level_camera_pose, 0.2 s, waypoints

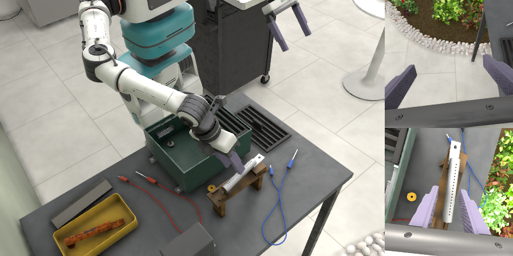R 63 790 582, 38 92 4, 68 -26 -69, 40. L 340 727 1107, 45 75 -50, -74 0 -67, 128. Base. Camera 1718, -5 73 68, 100 7 0
R516697396538592504568474431040 L585682527545575450426500433128 B500500500

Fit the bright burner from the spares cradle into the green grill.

R522696398539592505569474433040 L585682527544574450425500434128
